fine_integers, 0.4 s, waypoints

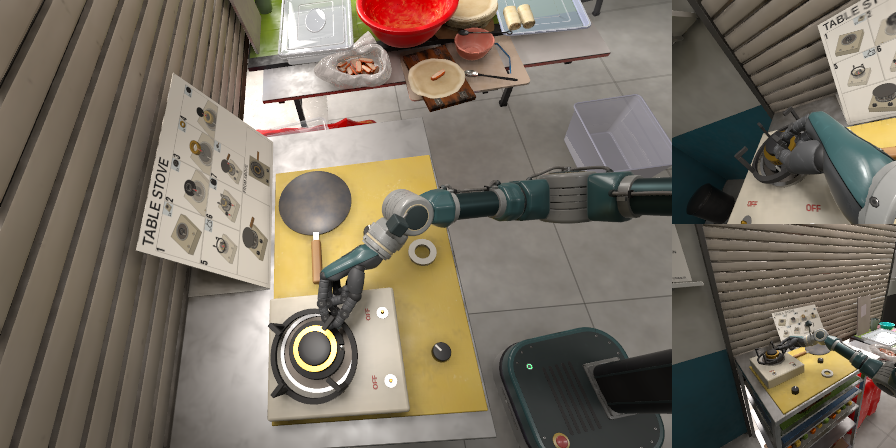R 678 -223 993, 28 86 -43, 95 -30 3, 0, tips 23 51 121, 22 62 125, 5 40 64, -11 44 115, -21 38 55. Base. Camera 638 -76 1622, 1 -47 -88, -97 19 -12
67791,-22336,99285,-17920,-13432,-11498,0,2313,5078,12096,2217,6160,12505,541,4032,6403,-1124,4385,11457,-2106,3782,5465,0,0,0

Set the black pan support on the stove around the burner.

67284,-22848,99285,-17857,-13350,-11517,0,2299,6180,11529,2079,4949,12082,542,4034,6448,-1240,4845,11730,-2102,3783,5458,65,-63,-4
